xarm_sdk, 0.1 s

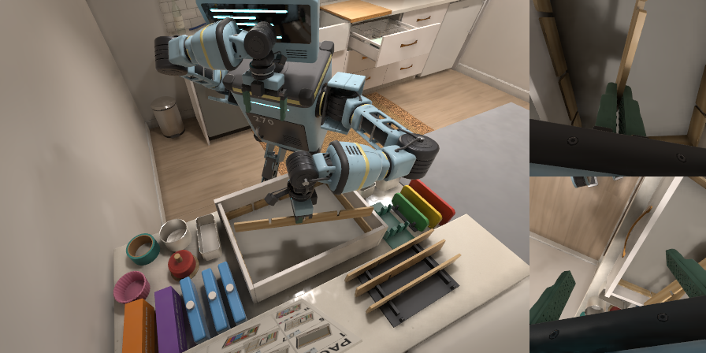R 293 59 363, 0 0 -100, 0 100 0, 110. L 482 255 153, 0 0 -100, -83 -55 0, 5. Base. Camera 893 391 802, -59 -35 -73, -45 89 -6
right.set_servo_cartesian([293.0, 58.7, 363.0, 180.0, 0.0, 180.0])
right.set_gripper_position(850)
left.set_servo_cartesian([481.9, 254.6, 153.4, 180.0, 0.2, -56.5])
left.set_gripper_position(38)
base.move(0.0, 0.0, 0.0)

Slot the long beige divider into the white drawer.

right.set_servo_cartesian([293.0, 59.1, 363.2, 180.0, 0.0, 180.0])
left.set_servo_cartesian([482.1, 253.7, 121.1, 179.8, -0.1, -56.8])
left.set_gripper_position(2)
